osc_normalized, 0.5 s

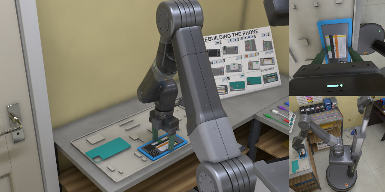R 529 -16 25, 0 0 -100, -93 -38 0, 77. Base. Camera -556 429 866, 83 -28 -48, -32 -95 1

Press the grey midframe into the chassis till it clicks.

[0.005, -0.005, 0.026, 0.000, 0.002, -0.014, -0.40, 0.000, 0.000, 0.000]
